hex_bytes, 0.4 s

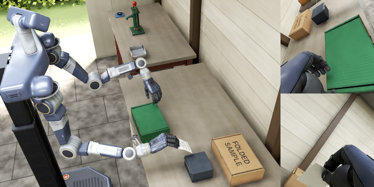R 85 1137 1019, 84 50 20, 49 -86 12, 0, tips 15 43 123, 20 53 125, 4 54 125, -12 51 121, -27 51 109. L -28 1187 1422, -4 100 6, -58 -7 81, 45, tips 15 -17 124, 21 -77 126, 4 -77 126, -12 -77 122, -27 -80 109. Base. Camera 1314, -5 62 78, 100 8 0

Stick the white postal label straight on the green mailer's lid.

C5E75F6DD8108177F3FFF8008008008008008008008008008008008008008008007FC803803800800800873800800800800800800800800800800800800800800800800800800
